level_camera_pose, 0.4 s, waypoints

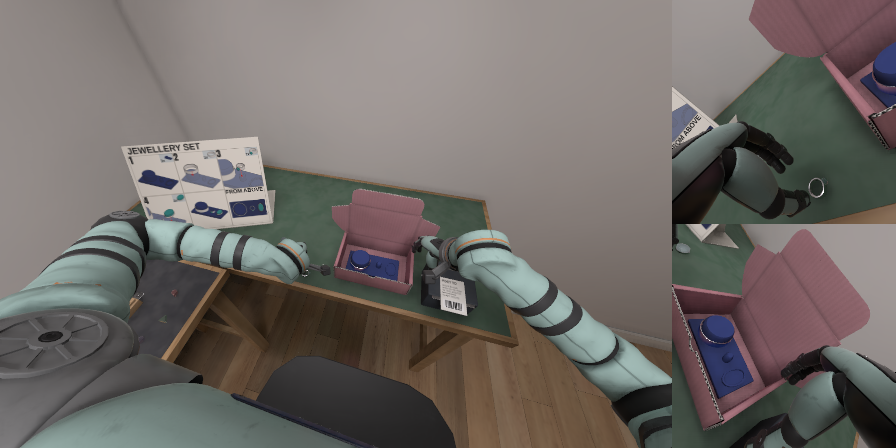R 211 486 294, 0 100 0, -13 0 99, 71, tips 13 -3 105, 18 81 105, 3 81 105. L -100 569 342, 0 100 0, 10 0 -99, 31, tips 13 -18 105, 18 -61 105, 4 -61 105. Base. Head 16 47. Camera 627, -1 75 66, 100 1 0
R553621323500600500487500599071t500500500i500500500m500500500 L475642335500600500510500401031t500500500i500500500m500500500 B500500500 E500500

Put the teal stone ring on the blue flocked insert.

R553621323500600500487500599070t500501500 L475655335500600501510501401031i500501500
